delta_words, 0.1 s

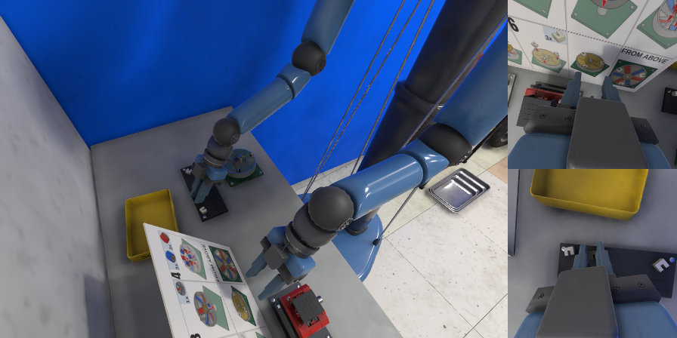R -164 647 446, -43 82 -38, -66 0 75, 17. L 18 555 168, -53 79 -32, -51 1 86, 40. Base. Camera 681, 1 76 65, 100 -1 0

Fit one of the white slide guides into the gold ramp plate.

R right 1 up 3 away 1 close 9 L right 0 B500500500
